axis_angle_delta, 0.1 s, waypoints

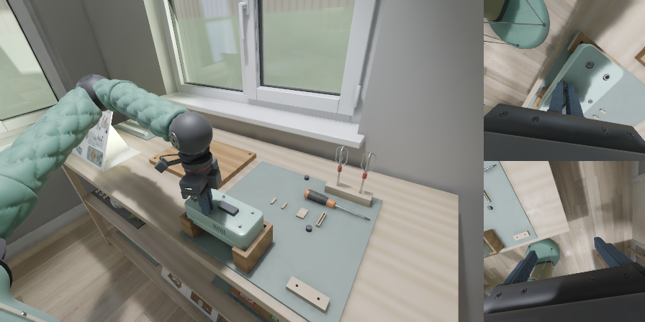R 564 -478 317, 0 0 -100, 0 -100 0, 110. L 507 45 138, 0 -1 -100, 90 44 0, 8. Base. Camera 263 -335 553, 60 59 -54, 67 -74 -7

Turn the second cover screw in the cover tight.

right position: 0.0 0.0 0.0; rotation: -0.75 -0.66 0.00 0.1
left rotation: 0.01 0.01 1.00 7.0; gripper: 1.8
base: 0.0 0.0 0.0
